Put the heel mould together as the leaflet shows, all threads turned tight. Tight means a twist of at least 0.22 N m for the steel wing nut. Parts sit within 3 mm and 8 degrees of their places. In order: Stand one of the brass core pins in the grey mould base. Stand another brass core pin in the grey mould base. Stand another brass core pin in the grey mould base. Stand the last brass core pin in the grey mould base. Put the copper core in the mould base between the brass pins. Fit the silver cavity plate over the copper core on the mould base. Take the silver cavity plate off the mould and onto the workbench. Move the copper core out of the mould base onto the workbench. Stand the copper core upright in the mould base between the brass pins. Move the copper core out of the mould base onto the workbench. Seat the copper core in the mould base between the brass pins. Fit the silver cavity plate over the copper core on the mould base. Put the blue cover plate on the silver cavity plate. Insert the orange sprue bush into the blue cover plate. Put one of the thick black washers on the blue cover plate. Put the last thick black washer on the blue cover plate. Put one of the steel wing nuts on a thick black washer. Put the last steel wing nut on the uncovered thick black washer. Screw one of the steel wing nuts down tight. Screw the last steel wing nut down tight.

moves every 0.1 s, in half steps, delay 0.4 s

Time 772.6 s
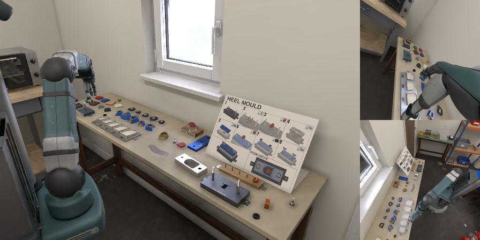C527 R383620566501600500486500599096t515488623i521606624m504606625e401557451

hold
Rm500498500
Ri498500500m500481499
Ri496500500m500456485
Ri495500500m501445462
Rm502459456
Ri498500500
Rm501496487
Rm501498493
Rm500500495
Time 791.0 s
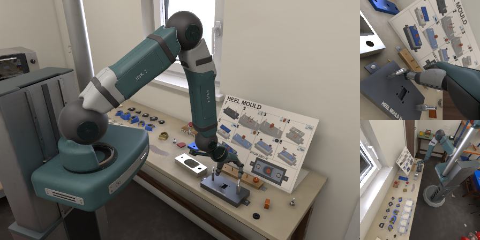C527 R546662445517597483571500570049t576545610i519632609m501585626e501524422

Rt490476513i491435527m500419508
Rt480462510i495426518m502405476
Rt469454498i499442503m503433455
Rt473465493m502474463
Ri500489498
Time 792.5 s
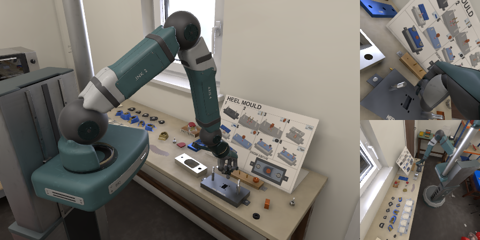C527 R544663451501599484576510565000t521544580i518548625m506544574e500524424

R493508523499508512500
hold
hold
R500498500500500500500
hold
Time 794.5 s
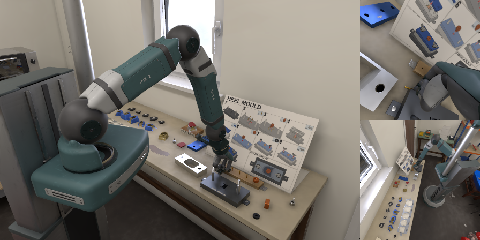C527 R538672465476596483578529555000t521544580i517546624m506544574e501533434

R493502507
R493502505500498500500i499504501
R496496504
R498486502
R496474504
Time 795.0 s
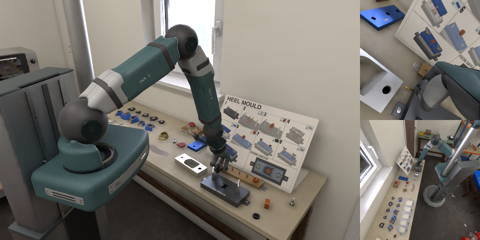C527 R536672467477596483577529556000t521544580i517546624m506544574e499533435

R493466505500498500500i500502501
R491462505
R491460507500498500500i500501500
R493472505
hold
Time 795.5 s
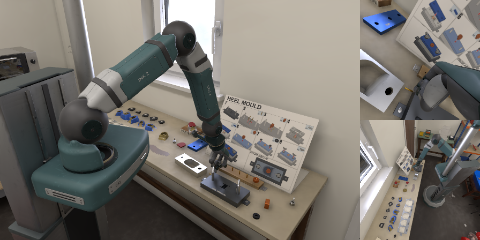C527 R534669468477596483577529557000t521544580i517547624m506544574e498531435

hold
Ri500498500
Rt499500505i499504501
Rt499496523i498522505
Rt496476541i497541504
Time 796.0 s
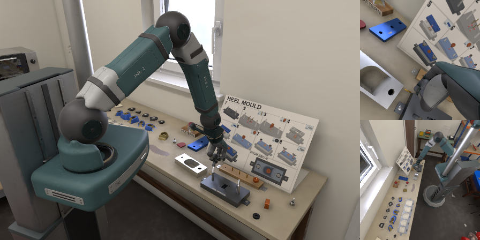C527 R533662469477596483576529558000t521544580i517548624m506544574e494524434

Rt496453537i499550498
Rt496451521
Rt498466504
Rt499484498i500510497
Rt499493498
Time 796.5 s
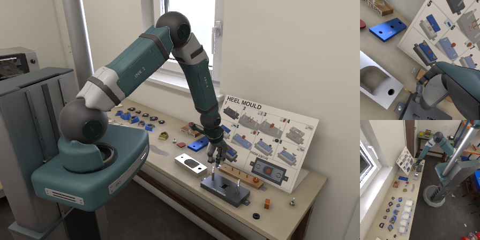C527 R533662469477596483576529558012t519533613i515576629m506544574e494525434

hold
hold
hold
R498492496505500492500t500506501i500497501
R497486494512500483500t500516501i500488502
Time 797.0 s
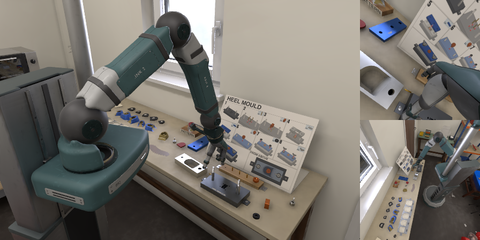C527 R533662469477596483576529558069t515489623i515604624m506544574e494525434

R497490492517500478500t500516499i500488501
R497502492519500476500t500513495i500490500
R495522491517502478500t500511488i500495498
R495538491514502483500t501511485i500492489
R498544496507500491500t501510488i501489483
R500542498t501512493i501490484
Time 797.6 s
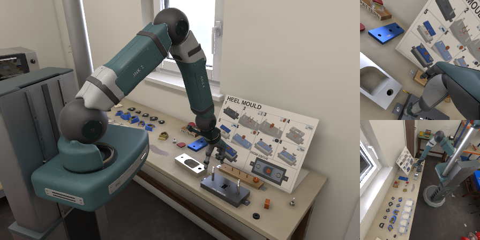C527 R533660468487599490578516560053t515501624i515594627m506544574e493522433

R500526500t501513497i501491491
Rt501513499i501490498
Rt501508500i501488500
Rt500503500i501489500
Ri501494500
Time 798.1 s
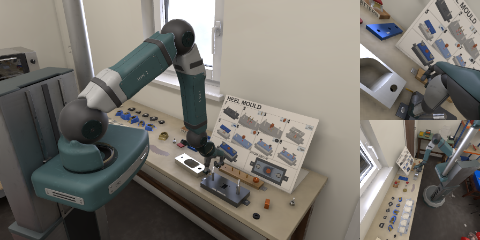C527 R533668467500600500580500561029t516517608i516579613m506544574e497530436

Rt500497500i500499499
Rt500495499i500498499m500500499
Rt500502500i500498500m500500501
Rt500500499i500499500m501500500
Rm500500499
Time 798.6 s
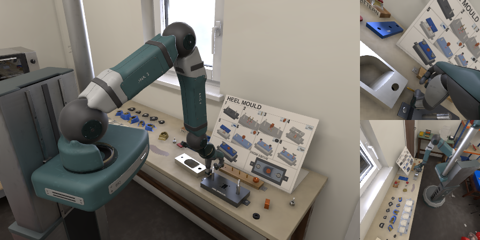C527 R533670467500600500580500561008t517531607i518564608m506544574e498531436

Rt500501500i500499500m500500501
Rt500501500i500498499m500500499
R498508502498496498500t501503499i501496498m500500497
R496518504496490496500t501500500i500499500m500500501
R495518506496492496500t500502500i500498500m500500501
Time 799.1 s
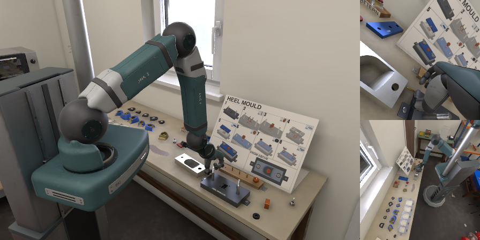C527 R533670467500600500580500561009t517529606i518563608m506544573e498531436

R500514504498496498500t500500501i500501501m500500502
R500514500t500501501m500500501
R500514500t500501500
R500514500
R498512500
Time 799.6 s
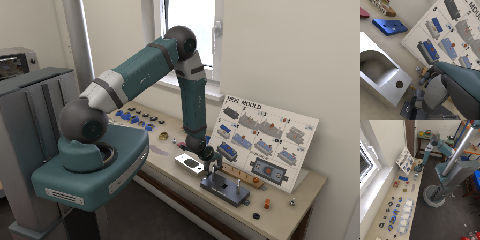C527 R532673468502600498577500564006t518531606i518560607m506543573e498534437

R498508498
hold
R496506498m500500502
Rt500505500i500495500m500500501
hold
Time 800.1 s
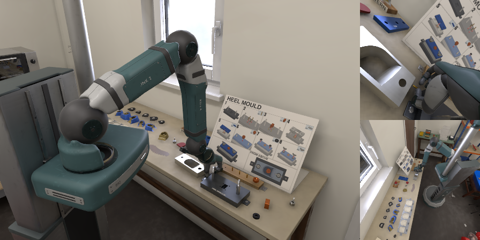C527 R533677468502600498576500565004t518533606i518561608m506544573e500537438

hold
Ri501496500
hold
Rt500501500i500496501
Rt500502500i500496501
Rt500503500
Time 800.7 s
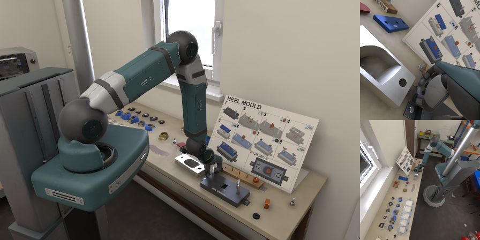C527 R533677468502600498576500565000t518537606i519557607m506544574e500537439

Rt500499500i500501500
Rt500501499i500499499m500500499
Rt500502498i500497498m500500497
hold
Rm500500497
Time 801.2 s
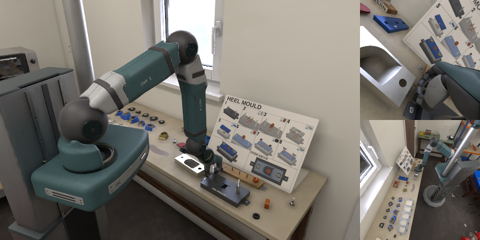C527 R532677468503600498576499565000t518538606i519553608m506544574e500537439

Ri500498500m500500497
Rm500500497
R498502498m500500497
R498496498
R498490500t500503499m500500497
R500484502500498500500
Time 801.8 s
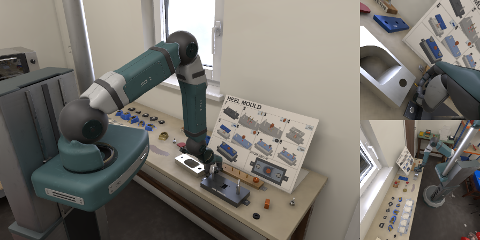C527 R532677468502600498576500565000t518538606i519553606m506545572e500537439

R498486502i500497499m500500497
R498492500i501497498
R500498500500500500500m500499498
hold
hold
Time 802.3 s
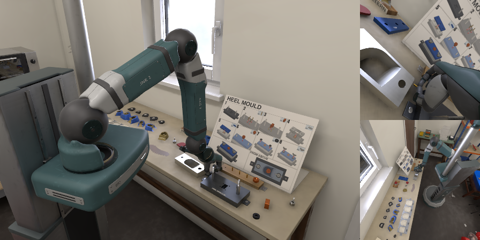C527 R532675468502600497576500565000t518539606i519553608m507545567e499536438

Rt500504499i500496498
Rt501506497i501494496
Rt501507497i501493496m500500499
hold
Rm500501499
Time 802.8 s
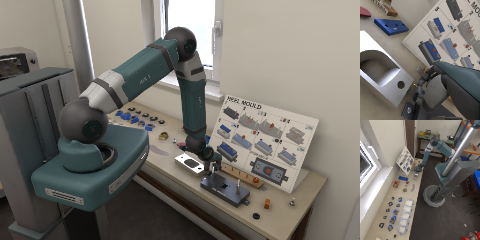C527 R532674469502600497576500565000t518539606i520553608m507545564e499535438

hold
hold
R500474500
R500446500
R500420498
R501408494498496496500
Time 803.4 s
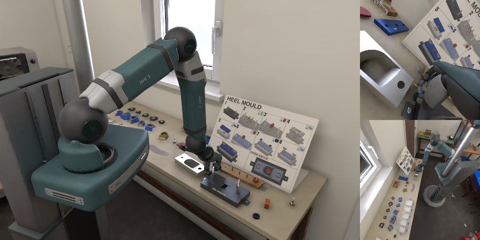C527 R532674469502600497576500565000t518539606i519553608m507545563e499535438

R501418488497490488500
R502440480494484481500
R505466474493480475500
R505484472491478471500
R505496472491478471500
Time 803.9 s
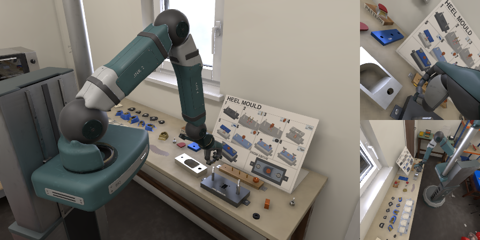C527 R532658468504600497575499566000t518539606i519553608m507545563e492521433

R505500474491480471500
R505502474489482471500
R505504472487482470500
R505504470487482468500
R505502472487484468500
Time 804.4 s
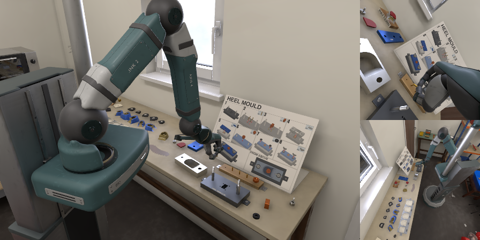C527 R534649462528596494560488579000t518539606i519553608m507545563e489515428

R503504472487486470500
R505504472485486468500
R507504473483488468500
R507504473483488468500
R505504472483490468500
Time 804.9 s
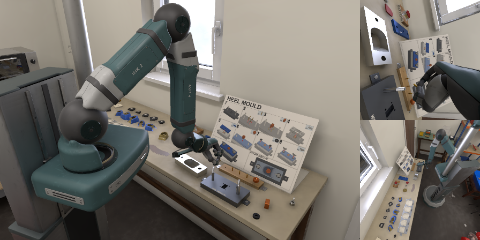C527 R536649454556583491541483590000t518539606i519553608m507545563e494520429

R505506472483492468500
R507506473483492468500
R507506473481494468500
R507510473481494470500
R507520475481496472500
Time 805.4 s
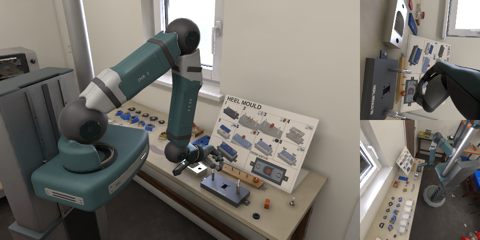C527 R539649447579561488525487596000t518539606i519553608m507545563e501530430

R504544482486498478500
R503562490493500489500
R502562496498500496500t501506497i502492495
R500548498
R498526500
